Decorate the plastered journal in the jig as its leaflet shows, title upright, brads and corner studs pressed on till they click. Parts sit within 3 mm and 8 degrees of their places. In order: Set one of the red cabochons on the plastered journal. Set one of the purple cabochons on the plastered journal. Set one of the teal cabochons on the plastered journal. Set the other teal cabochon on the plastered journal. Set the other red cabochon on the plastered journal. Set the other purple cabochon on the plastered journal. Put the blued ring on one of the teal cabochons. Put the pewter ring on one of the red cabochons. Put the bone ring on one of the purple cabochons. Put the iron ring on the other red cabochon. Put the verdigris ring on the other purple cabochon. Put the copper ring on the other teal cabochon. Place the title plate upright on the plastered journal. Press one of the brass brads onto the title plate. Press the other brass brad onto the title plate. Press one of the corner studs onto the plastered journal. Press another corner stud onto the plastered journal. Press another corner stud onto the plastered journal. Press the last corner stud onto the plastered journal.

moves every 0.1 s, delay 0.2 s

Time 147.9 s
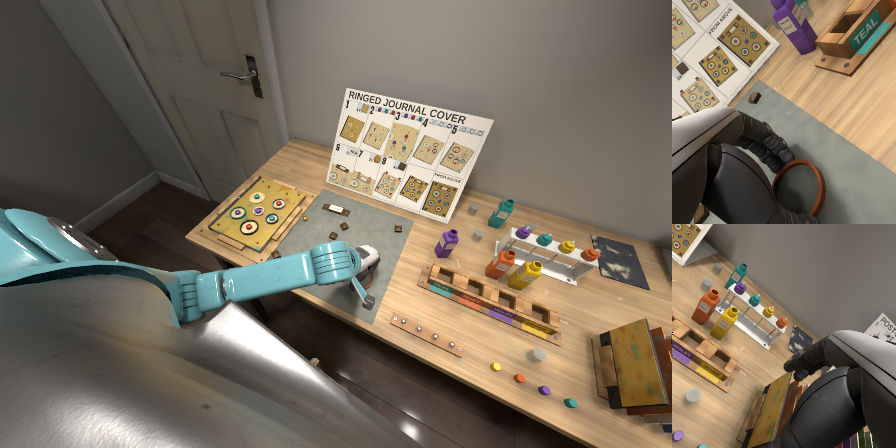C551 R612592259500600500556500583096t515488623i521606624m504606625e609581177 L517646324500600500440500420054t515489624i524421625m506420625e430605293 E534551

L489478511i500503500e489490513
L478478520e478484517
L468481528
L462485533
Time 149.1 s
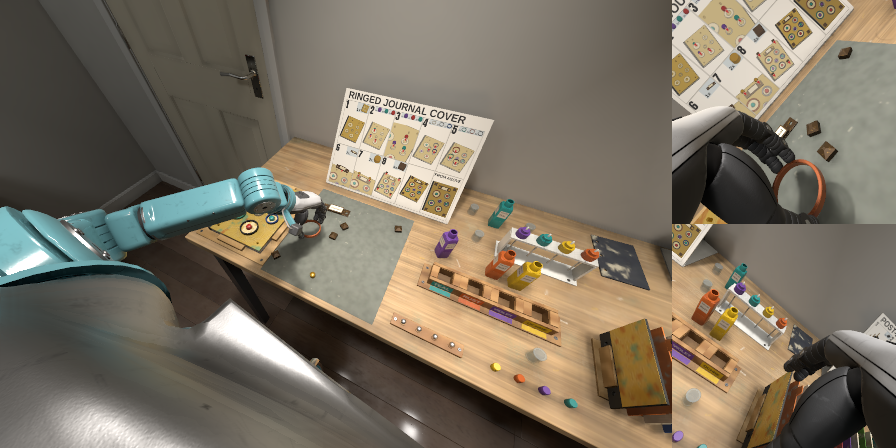C551 R612592259500600500556500583096t515488623i521606624m504606625e609581177 L479631358500600500440500420053t515489624i524421626m506420626e400577305 E534551

L459499536
L459500536
L460501536
L460502535
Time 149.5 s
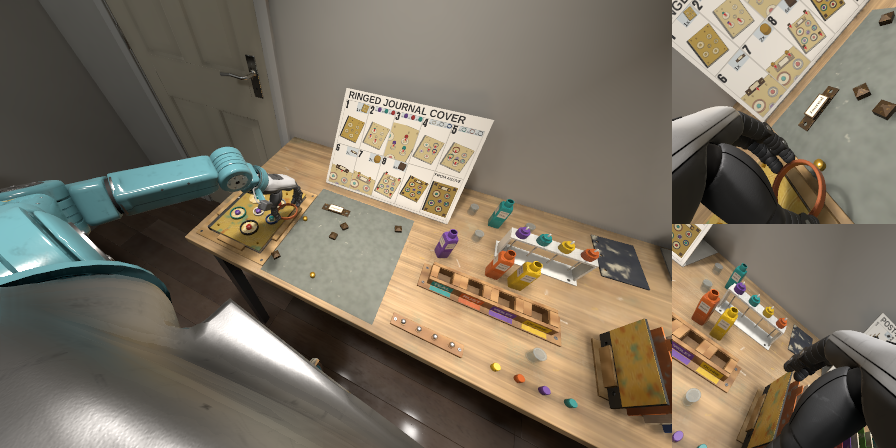C551 R612592259500600500556500583096t515488623i521606624m504606625e609581177 L462630373500600500439500420053t515489624i524421626m506420626e394565308 E534551

L460503535
L461505533
L466507530
L475509522
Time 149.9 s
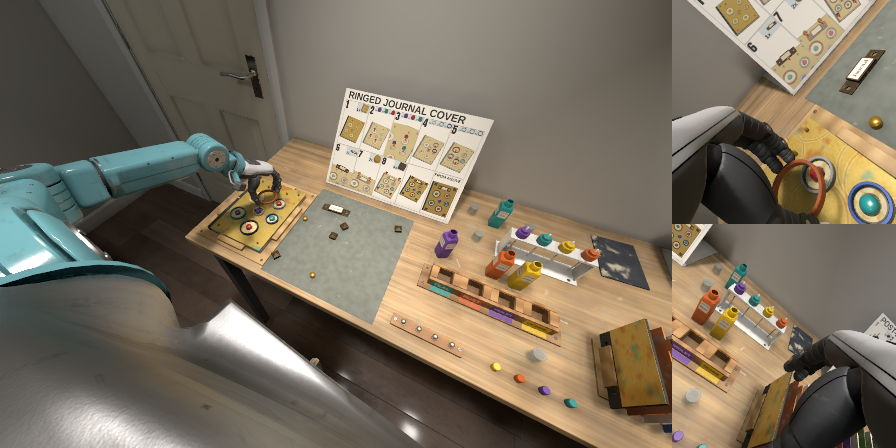C551 R612592259500600500556500583096t515488623i521606624m504606625e609581177 L446631387500600500440500420053t515489624i524421626m506420626e395563310 E534551

L484509513
L493506506
L498502502
hold
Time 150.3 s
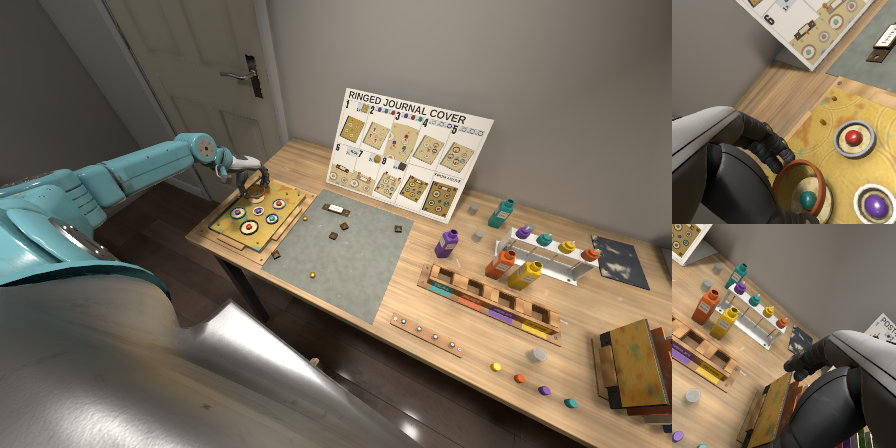C551 R612592259500600500556500583096t515488623i521606624m504606625e609581177 L438634394500600500440500420053t515489624i524421626m506420626e399567311 E534551

hold
hold
L499506499
L498511499
L499513499
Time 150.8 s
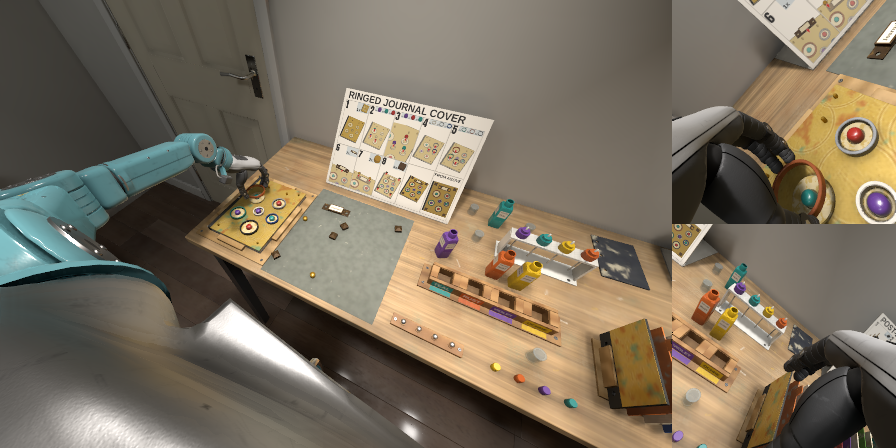C551 R612592259500600500556500583096t515488623i521606624m504606625e609581177 L438635394500600500440500420053t515489624i524421626m506420626e399568311 E534551

L500511500
L500509500
L500507500t500497500i499502500
L499504500t500499500i500501500m500501500
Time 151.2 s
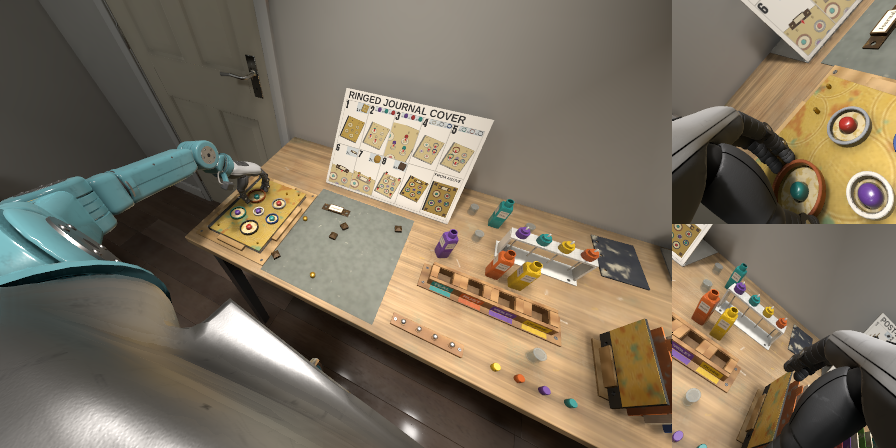C551 R612592259500600500556500583096t515488623i521606624m504606625e609581177 L438640394500600500440500420053t515489624i524421626m506420626e401571311 E534551

Lt500501500i500499500m500499500
L499500499t500501500i500498500m500498500
Lt500502500i500498500m500497500
Lt500503500i500497500m500497500
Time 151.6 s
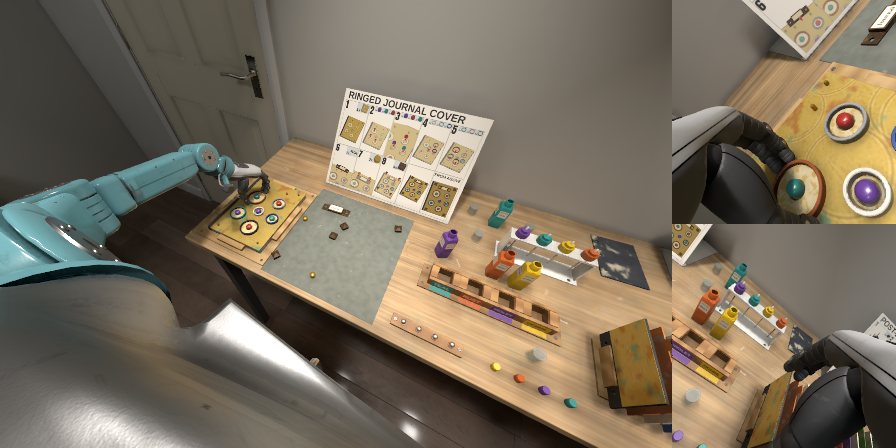C551 R611592257500600500555500583096t515488623i521606624m504606625e610580175 L435640389500600500441500419056t515490625i524420626m506420625e400571306 E534551

Lt500504500i500496500m500496500
L500499500t500502500m500496500
Lm500498500
Li500498500m500498500
hold
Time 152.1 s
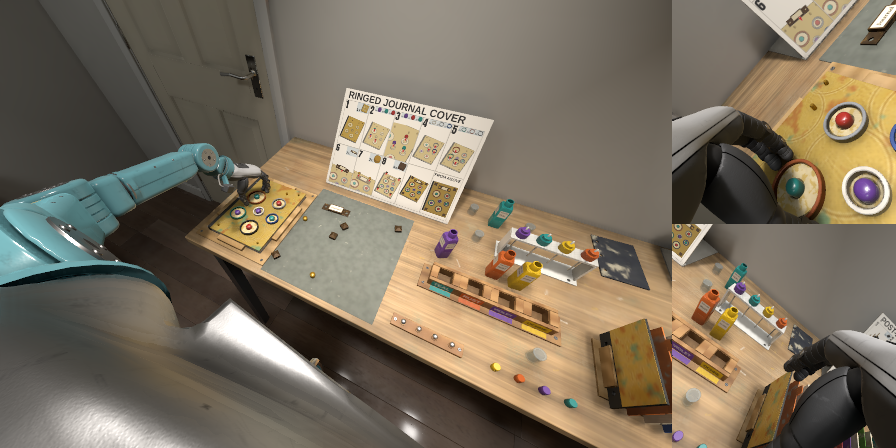C551 R612592259500600500556500583096t515488623i521606624m504606625e609581177 L437641394500600500440500420063t515493625i524416626m506415625e401571311 E534551

Lt500499500
L500499500
L500496500
L500491499
L500488499
L500487500
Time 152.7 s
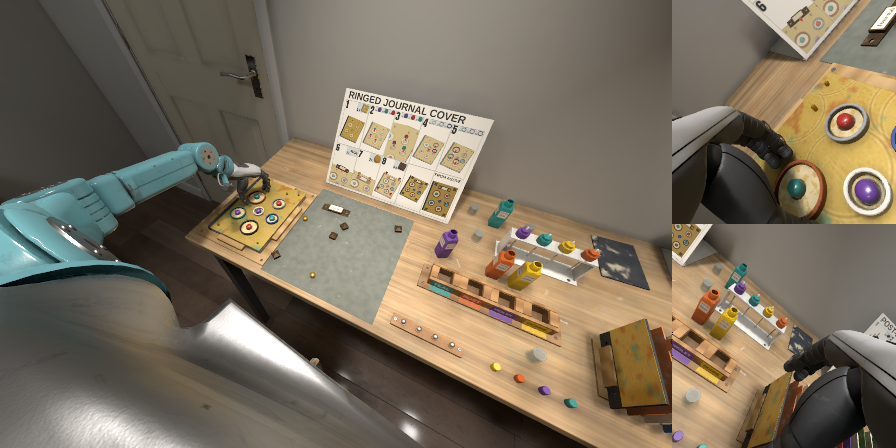C551 R612592259500600500556500583096t515488623i521606624m504606625e609581177 L437639394500600500440500420064t515493625i524414626m506414625e400570311 E534551

L500487501
L500490500
hold
hold
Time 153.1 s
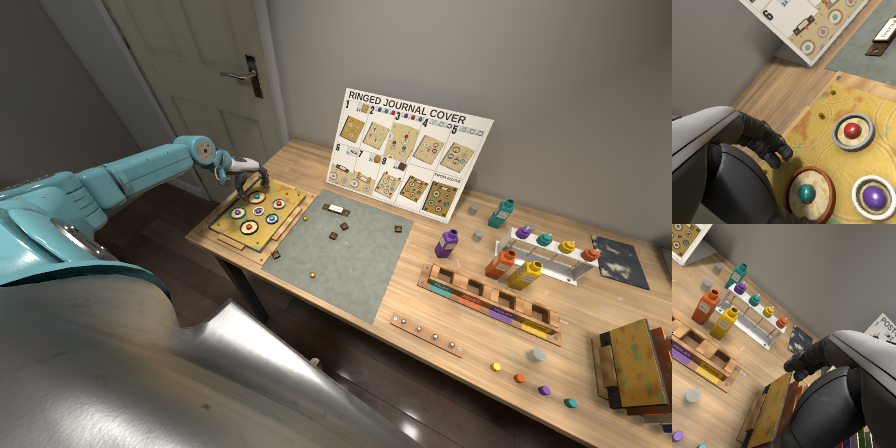C551 R612592259500600500556500583096t515488623i521606624m504606625e609581177 L438634394500600500440500420064t515493625i524414626m506414625e398566311 E534551

hold
hold
Lt500502500i498497500m500505499
Lt500508500i496490500m499522490
Lt500515500i494486500m499536472
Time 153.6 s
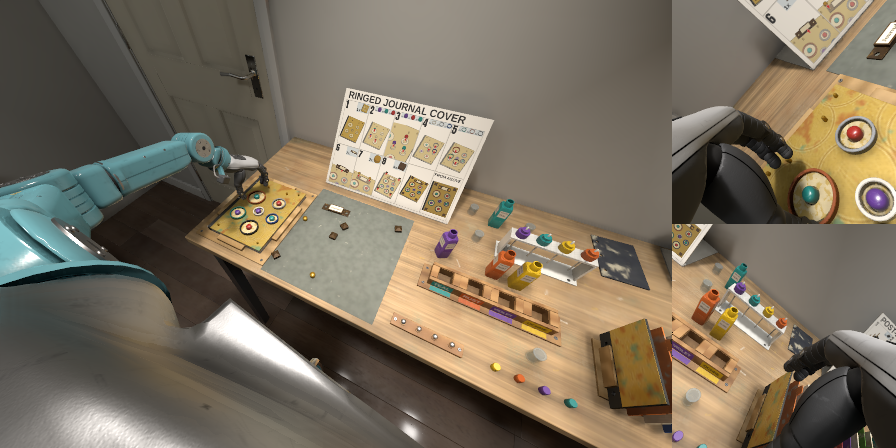C551 R612592259500600500556500583096t515488623i521606624m504606625e609581177 L437634393500600500440500420064t515493625i524413626m506415625e398566311 E534551

Lt500516499i494487499m500534460
Lt500511498i495491498m503519462
hold
hold
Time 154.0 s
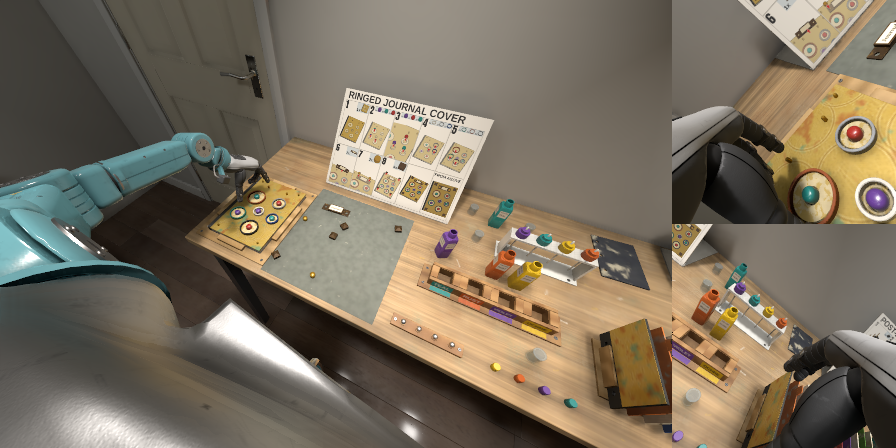C551 R612592259500600500556500583096t515488623i521606624m504606625e609581177 L437634393500600500440500420069t515510624i516397625m506455584e398566311 E534551

Lm500500497
hold
hold
L508500499t501498501i500504501
L518499498t501492501i500509501
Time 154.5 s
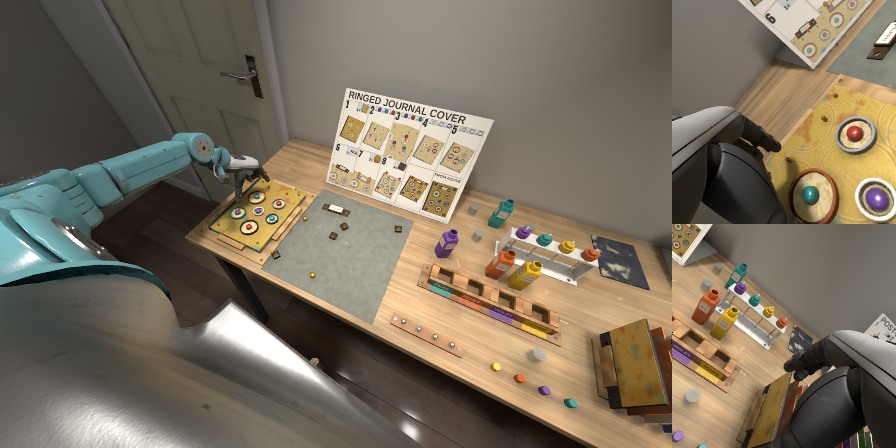C551 R612592259500600500556500583096t515488623i521606624m504606625e609581177 L437634393500600500440500420071t515512623i515396624m507456574e398566311 E534551

L530499496500498500500t500489501i500512500
L539499495500496500500t500487501
L546500494500495500500i500503497
L549500494500494499500i500506490
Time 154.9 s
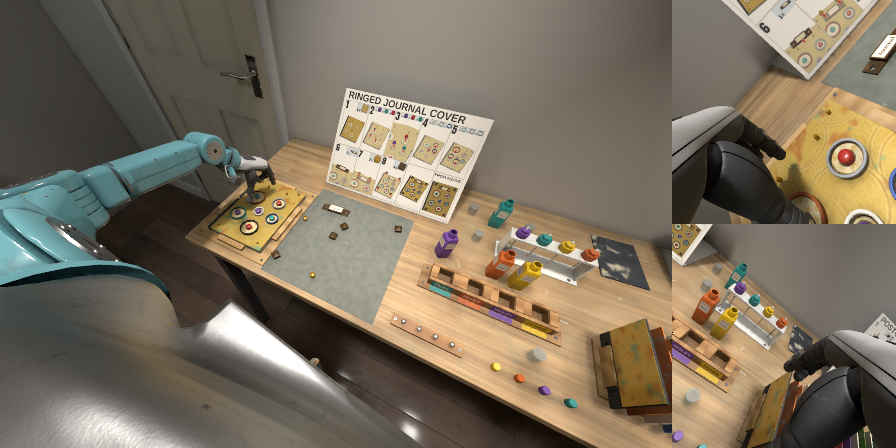C551 R612592259500600500556500583096t515488623i521606624m504606625e609581177 L449634392499600500442499419053t515501626i515411626m507456574e400568312 E534551

L550501494500494499500t500499497i501511482
L550502494500493500500t500495493i501510485
L550503494500493500500t500490485i501509492
L550504494501493500500t500490484i500503498
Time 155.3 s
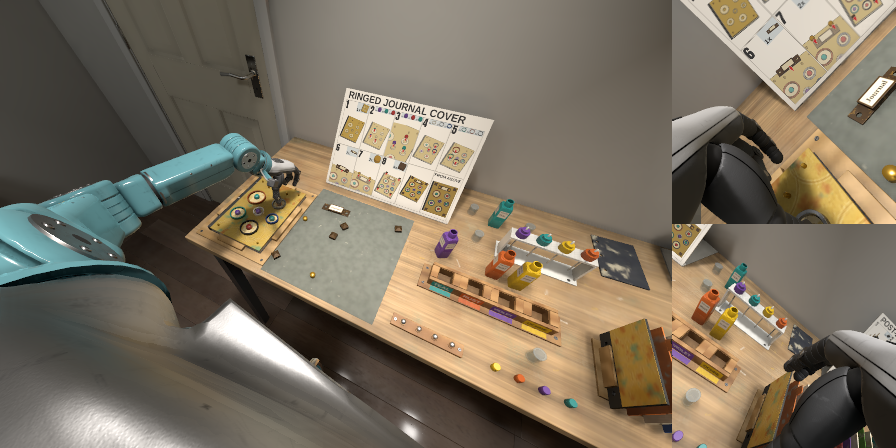C551 R612592259500600500556500583096t515488623i521606624m504606625e609581177 L469634389500600499449500414040t516494623i516422609m507456574e409577315 E534551

L549507494501493500500t500490488i500503499
L548509493500494500500t499501501i500502500
L544513494500495500500t499501503i500504500m500500498
L537516495500497500500t501498498i500501500m499500500
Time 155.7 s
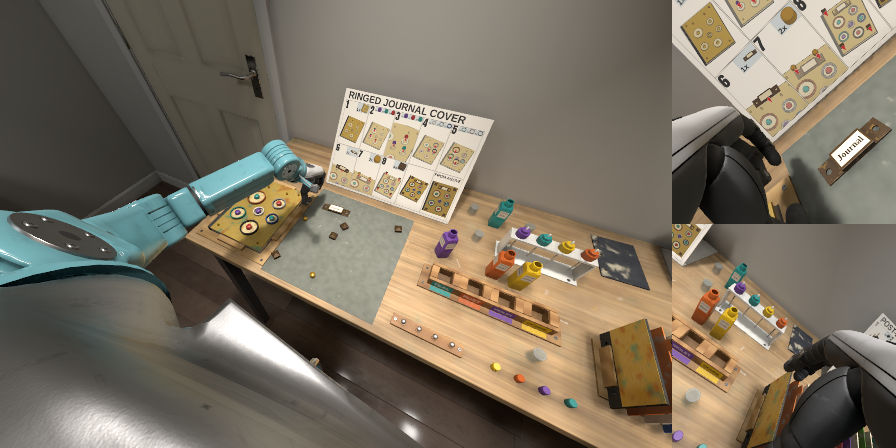C551 R612592259500600500556500583096t515488623i521606624m504606625e609581177 L490637387500600500458500409027t516483608i517427607m507456574e424586316 E534551

L524518497t501497496m500500501
L512516499m500500501
L504509499t501497499
L501503499t500498499i500502500m500500499
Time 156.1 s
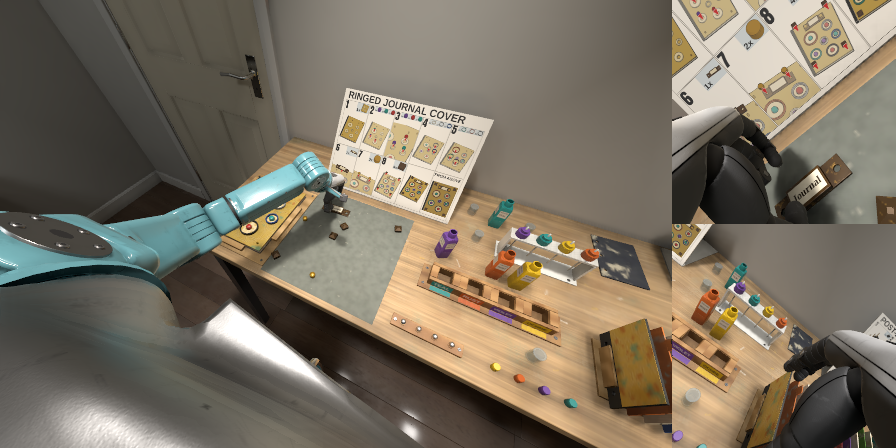C551 R611592257500600500555500583096t515488623i521606624m504606625e610580175 L498643381500600499462499407025t516482607i517428607m506456574e434590311 E534551

Li500499500m499500500
Li500501500m500500499
Lt500499500i500499500m500500501
hold
hold
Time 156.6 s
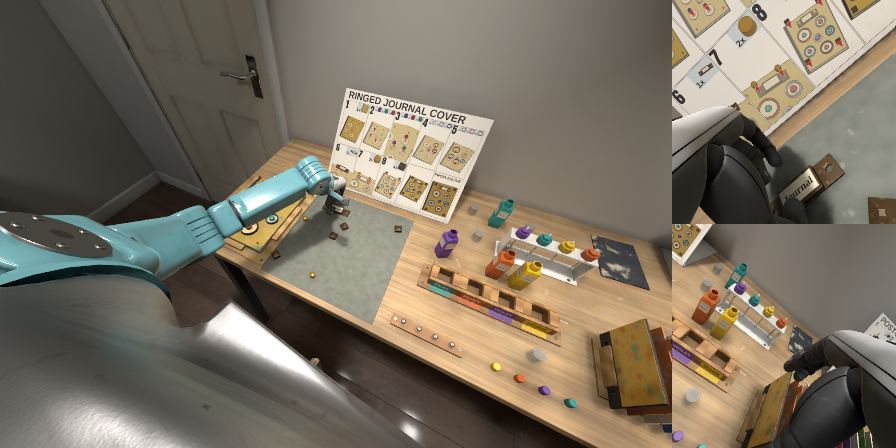C551 R612592259500600500556500583096t515488623i521606624m504606625e609581177 L501644385500600500461500408022t516479606i517428607m506456574e435591316 E534551

L500506500500499500500
L499513500
L499516499
L499513500
L500507500
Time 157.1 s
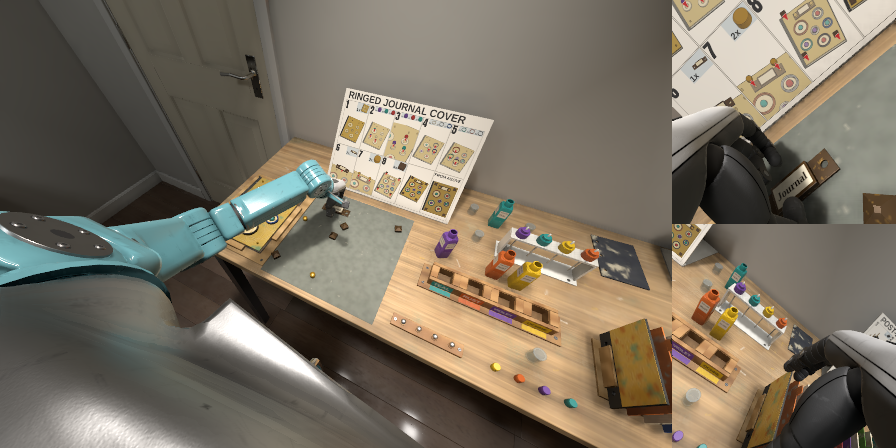C551 R612592259500600500556500583096t515488623i521606624m504606625e609581177 L501648385500600500461500408022t516479606i517428607m506456575e436592315 E534551

hold
hold
Lt500497500i500503500
L500501500t501495500i501505500
hold
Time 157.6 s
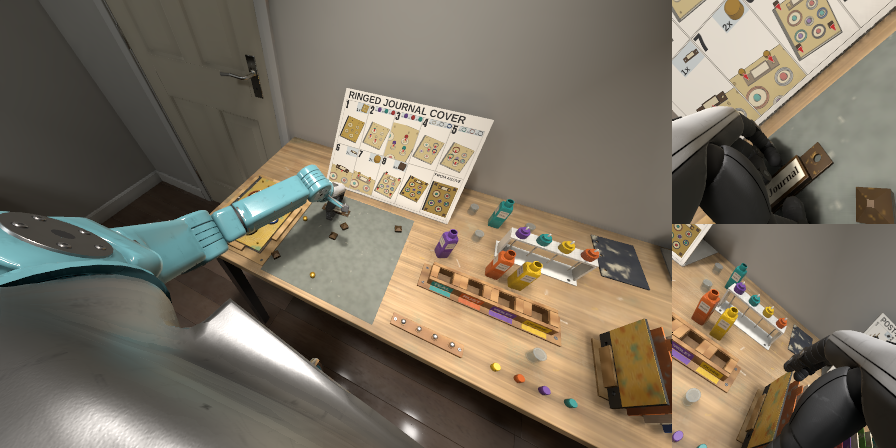C551 R612592259500600500556500583096t515488623i521606624m504606625e609581177 L501650385500600500461500408022t516479606i517428607m506456575e437593315 E534551

Li501505500
Lt500498500i500505500
Lt500498500i500505500
Lt500502500i499500500
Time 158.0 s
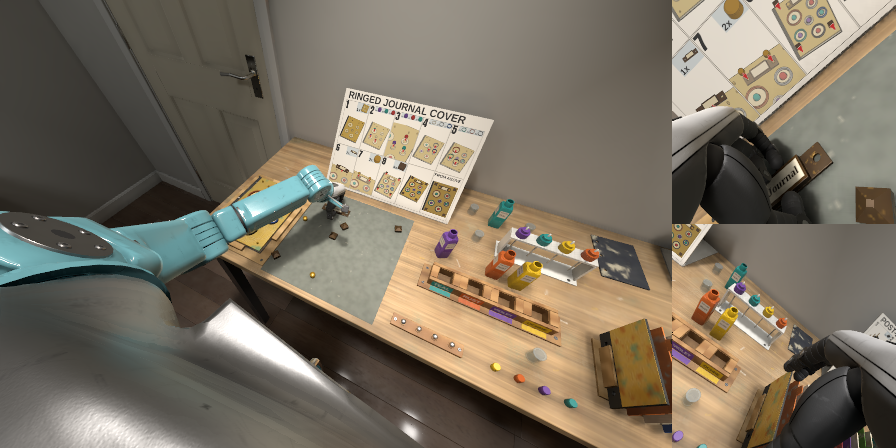C551 R612592259500600500556500583096t515488623i521606624m504606625e609581177 L501650385500600500461500408014t517474606i518434608m506456575e437593315 E534551

Lt500499499i500502499m500500498
Lt500496498i501505497m500500497
Lt500494498i501506497m500500497
Lm500500497
Lt500493498i501508497m500500497
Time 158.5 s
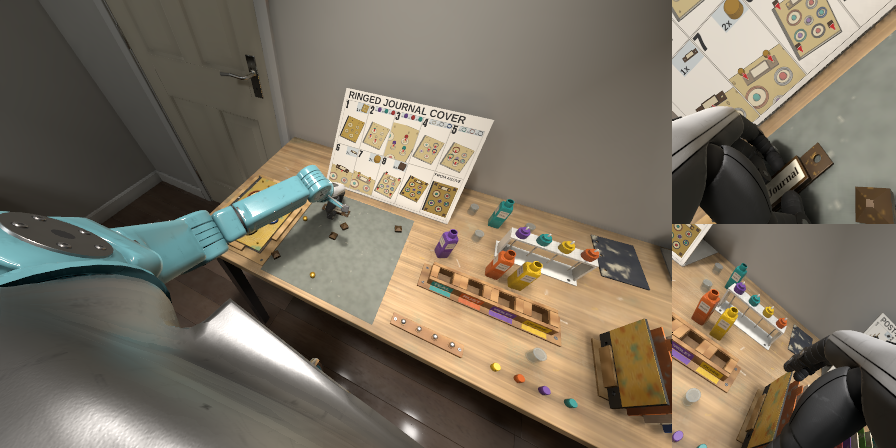C551 R612592259500600500556500583096t515488623i521606624m504606625e609581177 L501650385500600500461500408012t517473606i518436607m506456572e437593315 E534551

Lm500500497
Lt501494498m500500497
hold
Lm500500497
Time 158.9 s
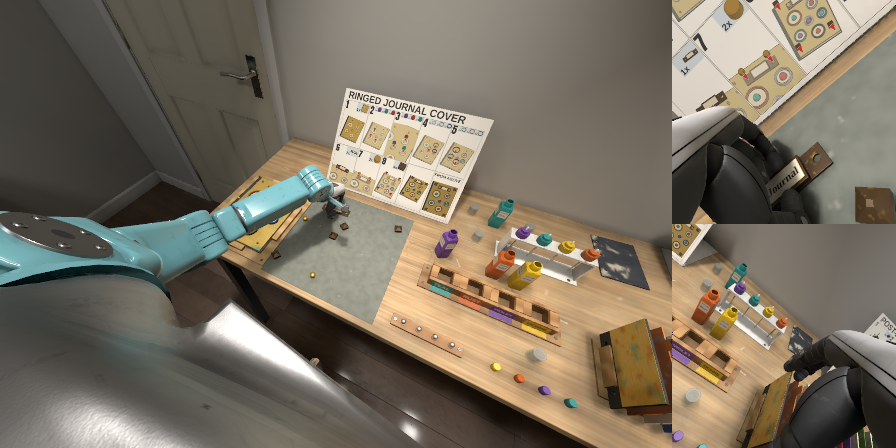C551 R612592259500600500556500583096t515488623i521606624m504606625e609581177 L501650385500600500461500408012t517472606i517435608m506456569e437593315 E534551

hold
Lm500500497
L500497500
L500491500
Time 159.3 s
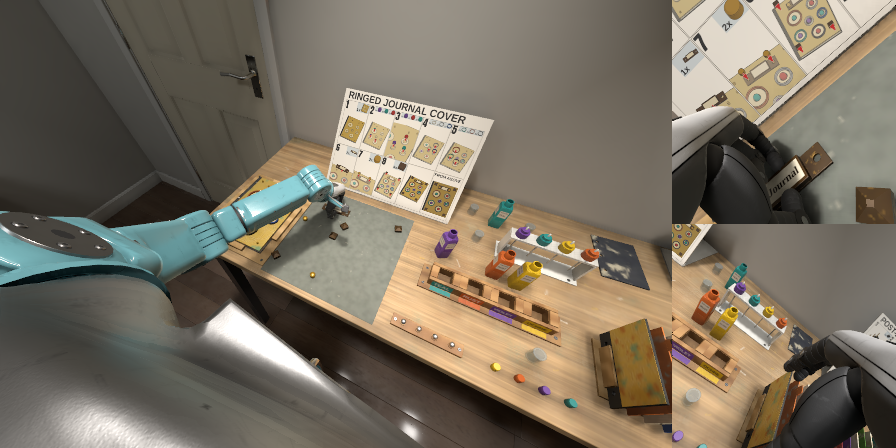C551 R612592259500600500556500583096t515488623i521606624m504606625e609581177 L501650385500600500461500408012t517472607i517435608m506456565e437593315 E534551

L497483501t500494497m500499499
L491476504
L478474508
L465476513500502500500e470481506
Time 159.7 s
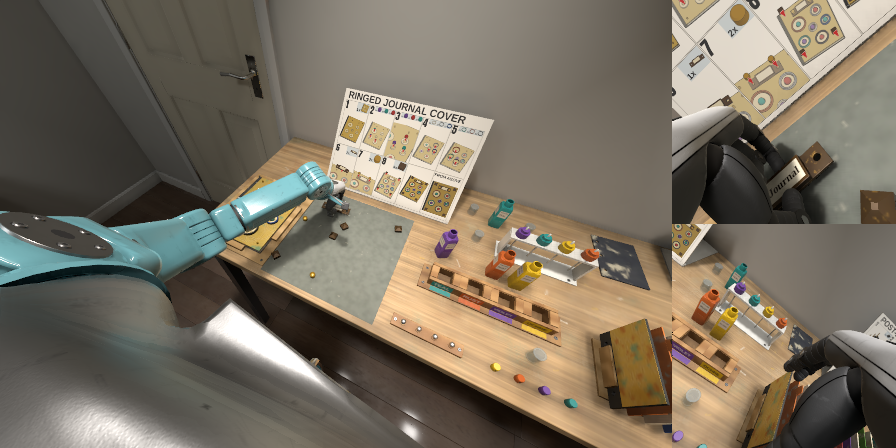C551 R612592259500600500556500583096t515488623i521606624m504606625e609581177 L500645385500600500461500408012t518472607i518436608m506456563e434591315 E534551

L454481516500503500500
L449486518500503500500
L448493519500503500500
L447497520500503500500
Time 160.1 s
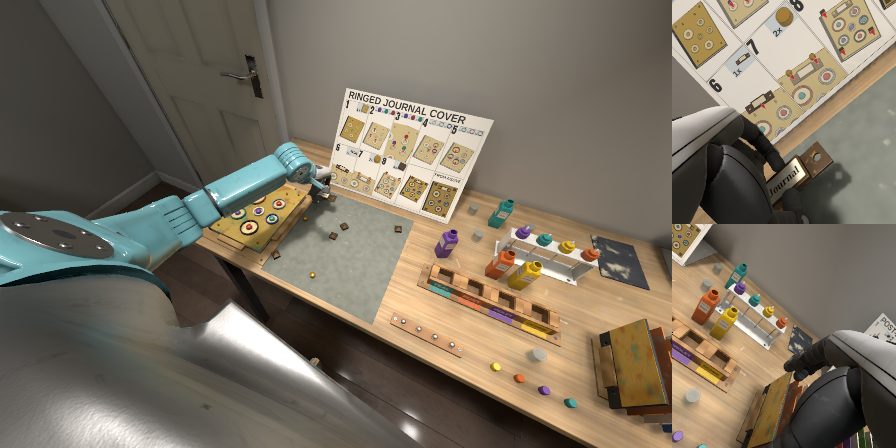C551 R611592257500600500555500584096t515488623i521606624m504606625e610580175 L482636387500600500460500408012t518472607i518436608m506455563e420583312 E534551

L448501519
L451505518500502500500
L461509514
L474511510
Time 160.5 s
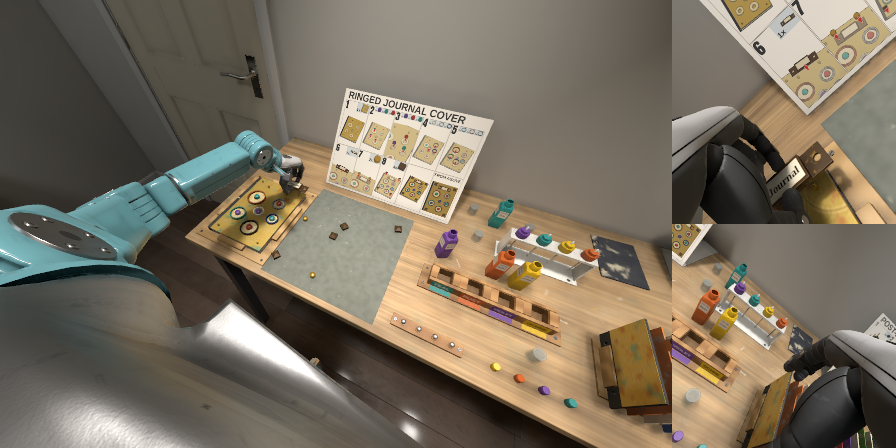C551 R612592259500600500556500583096t515488623i521606624m504606625e609581177 L463636399500600500456500410012t518472607i518436608m506455563e413577317 E534551

L486510505
hold
L499501500
hold
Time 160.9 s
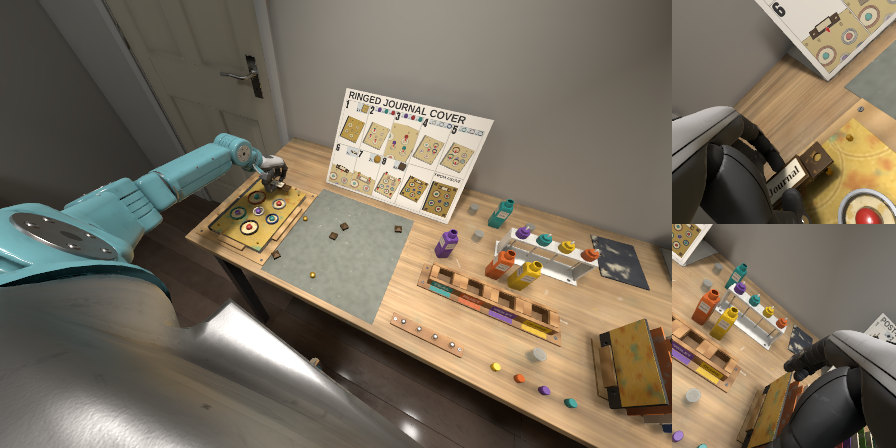C551 R612592259500600500556500583096t515488623i521606624m504606625e609581177 L453640402500600500455500411012t518472607i518436608m506455563e413577317 E534551

hold
L500505499500502500500
L499510499500503500500
L499511499500503500500
L500509500
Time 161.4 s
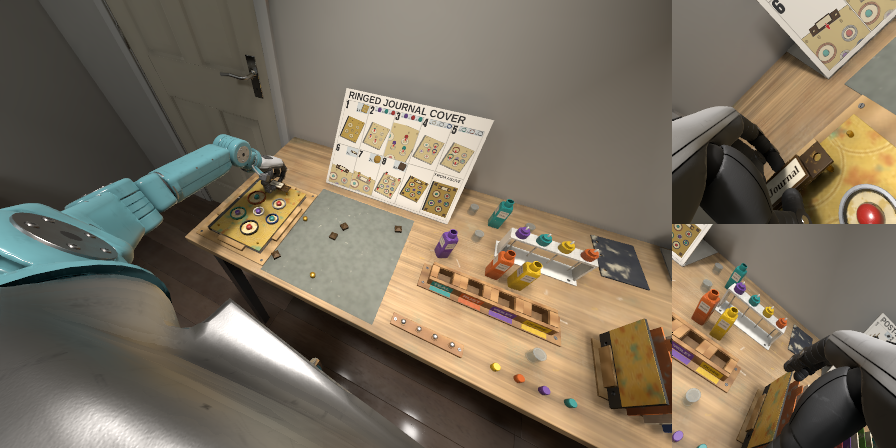C551 R612592259500600500556500583096t515488623i521606624m504606625e609581177 L453641402500600500453500412012t518472607i518436608m506455563e413577317 E534551

L500508500
L500508500t499496498i501506497
Lt500498499i501502499
Lt500501500i500499500
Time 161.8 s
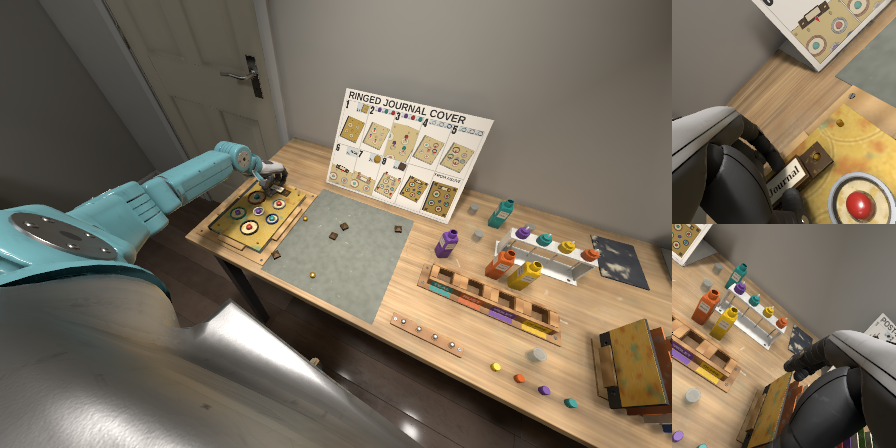C551 R612592259500600500556500583096t515488623i521606624m504606625e609581177 L453645402500600500451500413012t518472607i518436608m506455563e415579317 E534551

Lt500502500i500499500
Lt500503500i500498500
Lt500503501i500498500
Lt499504500i499496500
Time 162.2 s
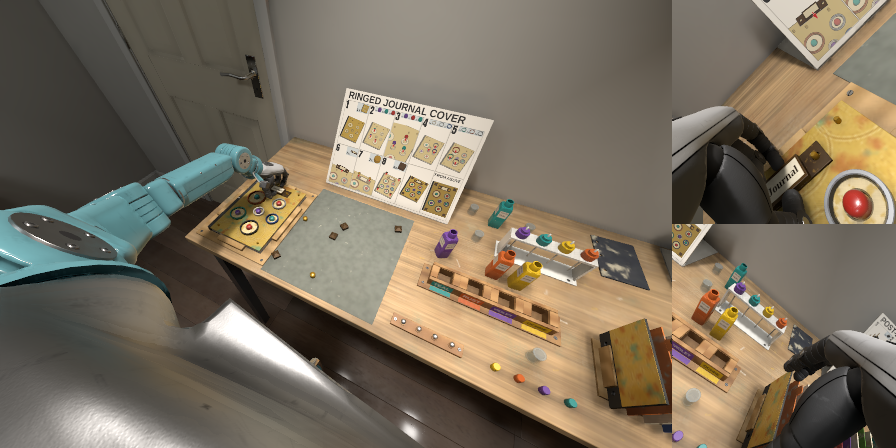C551 R612592259500600500556500583096t515488623i521606624m504606625e609581177 L453646402500600500451500413015t518474607i518434608m506455563e415579317 E534551

Lt499502500
Li499497500
hold
hold
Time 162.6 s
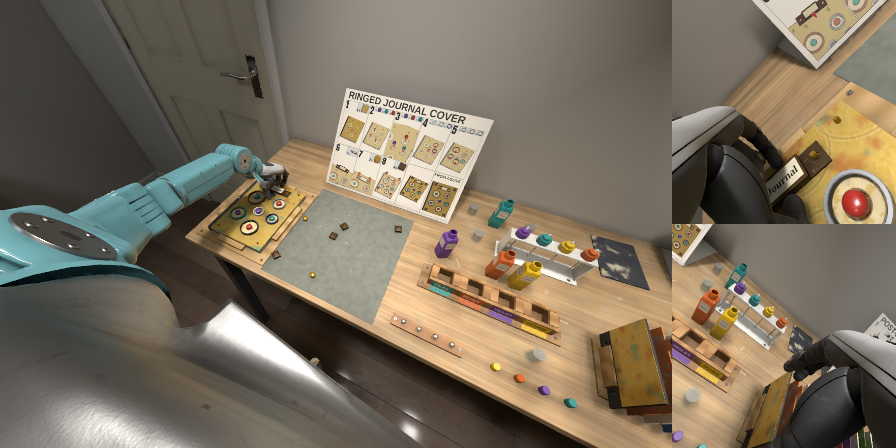C551 R612592259500600500556500583096t515488623i521606624m504606625e609581177 L453646402500600500451500413020t517477607i517429608m506455563e415579317 E534551

L500499500i500499500
hold
L500499500m500501503
Lm500501507
Li500501500m500502507
Lm500500506
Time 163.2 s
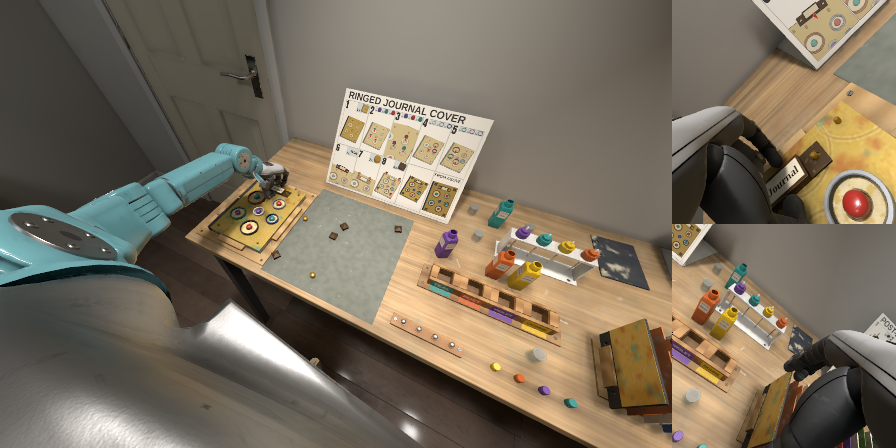C551 R612592259500600500556500583096t515488623i521606624m504606625e609581177 L453645402500600500451500413020t517477607i517429608m506456565e415579317 E534551

Lm500500504
Lm500499503
hold
L500498500m500500501
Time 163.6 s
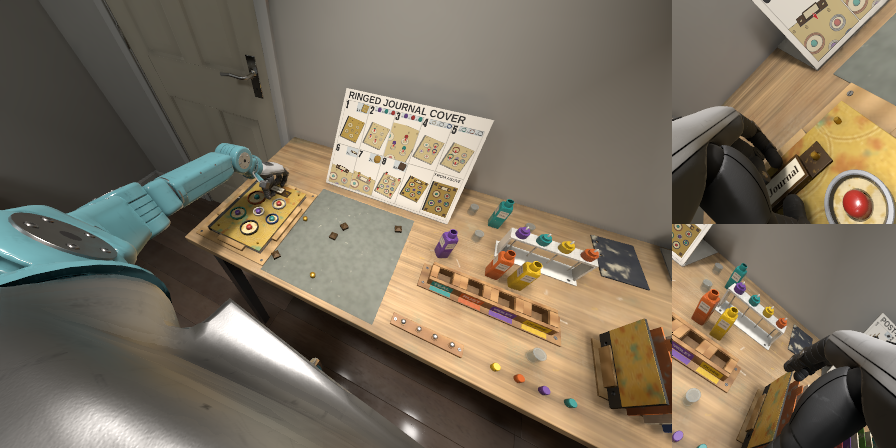C551 R612592259500600500556500583096t515488623i521606624m504606625e609581177 L453645402500600500451500413019t517477607i517430608m506457573e415579317 E534551

L500494500
L500489500
L501485499
L506483493t500499500i500501500
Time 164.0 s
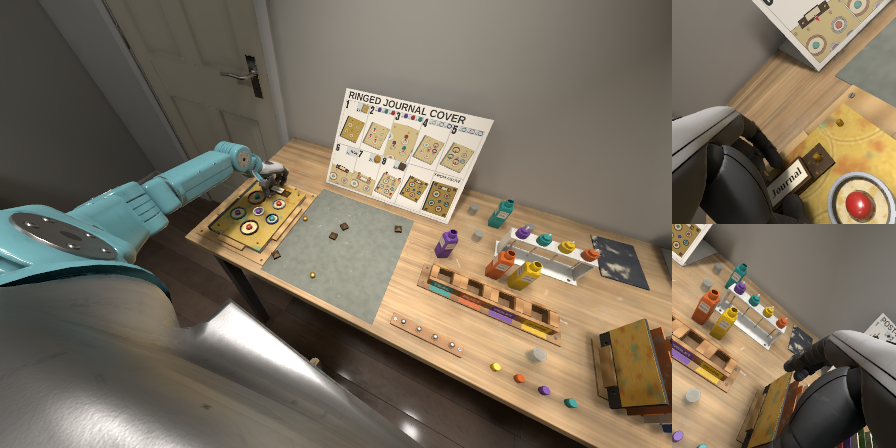C551 R612592259500600500556500583096t515488623i521606624m504606625e609581177 L453643402500600500451500413019t517477607i517430608m506457574e414578317 E534551

L514483485500501500500t500497499i500503499m500500499
L522486475t500498500i500502500m500500501
L529490469500502500500t500499500i500501500m500500501
L533496465499503500500t500497499i500503499m500500498
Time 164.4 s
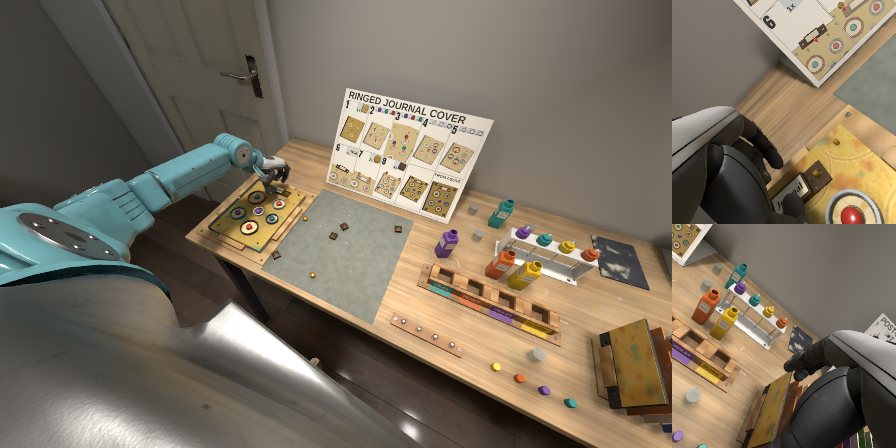C551 R612592259500600500556500583096t515488623i521606624m504606625e609581177 L458636396500600500451500413016t517475606i517432607m506457574e409575315 E534551

L534502464499503500500t500501500i500501500m500499500
L531508466t500498499i500503499m500500499
L527515471500502499500t500500501i500500501m500500501
L519519479t500499500i500502500
